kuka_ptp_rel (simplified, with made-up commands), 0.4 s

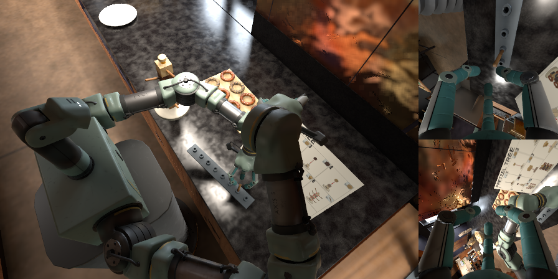R joints 127 48 -79 106 -111 92 43, 520 -168 1427, 68 37 -64, -73 23 -64, 33, tips 0 -25 146, 21 12 147, -21 13 147. L joints 92 -7 -97 65 -88 89 82, 445 -178 1038, -32 -28 -90, 68 60 -43, 34, tips 0 25 146, 22 -13 146, -22 -13 147. Torso joints 449. Base. Camera 174 -362 1888, 27 42 -87, 84 -54 1

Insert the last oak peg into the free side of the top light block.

R: GRIP(32.9)
L: PTP_REL {A1 -2.57, A2 -0.17, A3 -1.31, A4 -0.23, A5 -1.33, A6 -2.65, A7 0.89}
L: GRIP(33.8)
